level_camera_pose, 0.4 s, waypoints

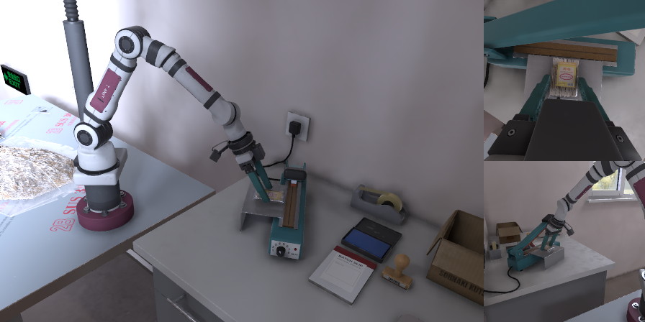R 92 541 839, 48 87 -9, -18 0 -98, 54. Camera 628, 2 47 88, 100 -5 0
R523635460548587491482500402054

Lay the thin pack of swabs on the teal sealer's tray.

R523636460548587491481500402070
